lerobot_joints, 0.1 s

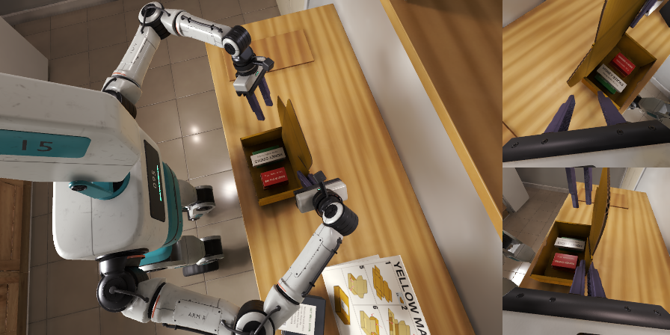R joints 86 29 -77 71 118 -75 -55, 546 -23 1001, -8 67 -74, 100 8 -4, 6. L joints 97 63 -85 107 102 -78 9, 482 229 998, 19 -34 -92, -59 -79 16, 56. Torso joints 338. Base. Camera 399 -259 1852, -1 33 -94, 98 -20 -8
{"right_j1.pos": 86.0, "right_j2.pos": 29.1, "right_j3.pos": -77.3, "right_j4.pos": 71.0, "right_j5.pos": 118.5, "right_j6.pos": -75.3, "right_j7.pos": -54.9, "right_grip.pos": 5, "left_j1.pos": 96.8, "left_j2.pos": 63.0, "left_j3.pos": -84.8, "left_j4.pos": 106.9, "left_j5.pos": 102.3, "left_j6.pos": -77.8, "left_j7.pos": 9.2, "left_grip.pos": 44, "t1.pos": 338.2, "forward.pos": 0.0, "left.pos": 0.0, "turn_left.pos": 0.0}

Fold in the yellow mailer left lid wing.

{"right_j1.pos": 86.1, "right_j2.pos": 29.2, "right_j3.pos": -77.4, "right_j4.pos": 71.1, "right_j5.pos": 118.4, "right_j6.pos": -75.1, "right_j7.pos": -54.6, "right_grip.pos": 4, "left_j1.pos": 94.7, "left_j2.pos": 64.7, "left_j3.pos": -82.8, "left_j4.pos": 102.7, "left_j5.pos": 106.4, "left_j6.pos": -76.8, "left_j7.pos": -5.2, "left_grip.pos": 44, "t1.pos": 338.2, "forward.pos": 0.0, "left.pos": -0.1, "turn_left.pos": 0.0}
